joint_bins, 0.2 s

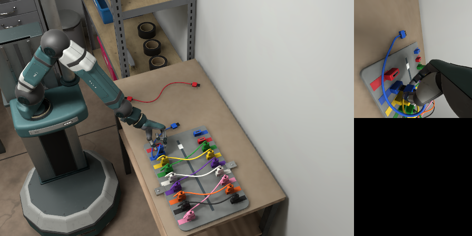R joints -54 27 122 -16 -54, 404 435 68, 60 0 -80, -7 100 -6, 11, tips 17 29 124, 15 64 125, 7 45 63. Torso joints 563. Base. Camera 1357 119 1434, -60 25 -76, 38 92 0

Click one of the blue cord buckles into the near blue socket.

128 130 128 126 128 0 128 128 128 128 128 128 128 128 128 128 128 128 128
